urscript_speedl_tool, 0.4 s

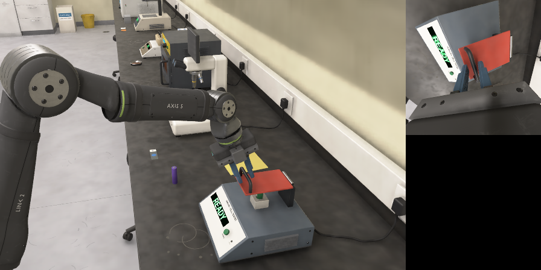R 107 549 802, 34 94 8, 91 -35 22, 24. Camera 734, 0 47 88, 100 1 0

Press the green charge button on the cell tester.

speedl(in_tool([-0.006, -0.009, -0.066, 0.00, 0.00, 0.00]), a=5)
rq_move(200)
